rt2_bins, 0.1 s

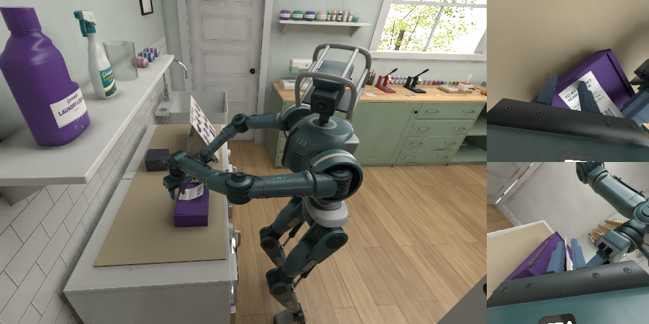R 501 -54 966, -14 99 7, 40 -1 91, 14. L 606 -10 942, 13 -17 -98, -76 -65 1, 40. Base. Camera 415 836 1671, -9 -83 -55, -100 8 4

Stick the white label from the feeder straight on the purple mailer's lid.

0 126 127 128 128 128 128 223 128 128 128 128 128 128 162 128 128 128
